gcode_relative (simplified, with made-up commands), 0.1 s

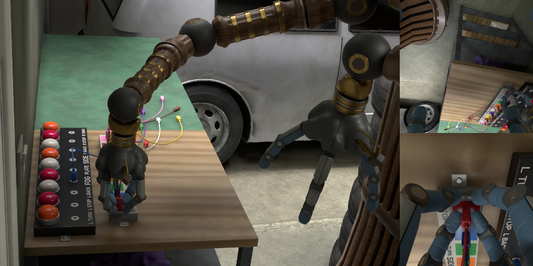R 736 -8 51, 0 -6 -100, 71 -70 4, 25, tips 0 -22 179, 23 0 179, -3 22 178, -22 2 178. L 394 368 322, 5 -20 -98, 53 83 -15, 195, tips 0 110 179, 110 0 179, 0 -110 179, -110 0 179. Base. Camera 892 1336 885, -23 -88 -42, -97 21 10

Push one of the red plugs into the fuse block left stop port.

T1 G91 G1 X0.0 Y1.2 Z0.0 A0.0 B0.0 C0.0 S13.5
T1 M100 (middle) 0.5 1.6 0.6
T1 M100 (ring) -1.6 -0.4 0.5
